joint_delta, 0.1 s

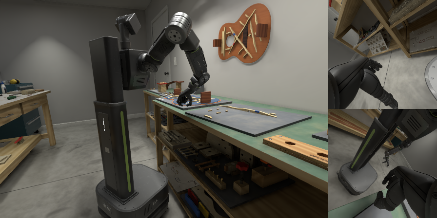R joints 46 127 -89 133 130 -57 -121, 141 -378 834, 2 -1 -100, -18 98 -1, 11, tips 14 22 90, 14 56 92, 5 36 62, -9 34 56, -18 33 50. L joints 8 43 -112 78 135 69 -31, 128 288 436, 6 5 -100, -98 -21 -7, 81, tips 13 10 103, 18 -89 104, 3 -90 105, -11 -90 102, -24 -88 86. Torso joints 640. Base. Camera -663 -886 1035, 75 62 -22, 63 -77 -5

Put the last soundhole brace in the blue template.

R486547440497431439336501t500500500i500499499m500501500r500499499l500500500 B500500500
